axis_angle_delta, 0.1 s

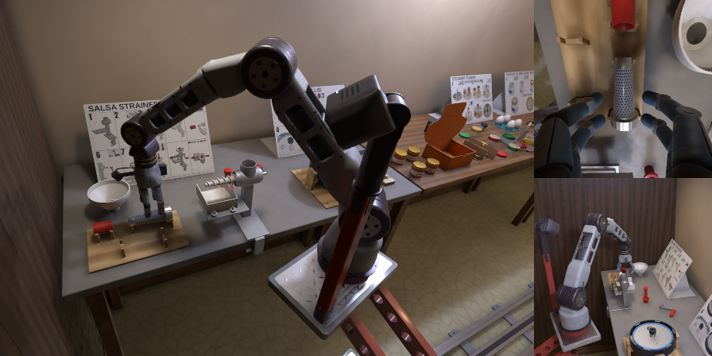R 752 358 91, 0 0 -100, 97 -26 0, 54, tips 18 -35 146, 18 35 146, -18 34 146, -18 -35 147. Base. Camera 13 639 734, 57 -59 -57, -67 -74 10

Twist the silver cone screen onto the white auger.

position: 0.2 0.1 -2.5; rotation: 0.59 -0.80 -0.11 0.1; gripper: 5.4; thumb: 0.0 0.0 0.0; index: 0.0 0.0 0.0; middle: 0.0 0.0 0.0; ring: 0.0 -0.1 0.0
base: 0.0 0.0 0.0
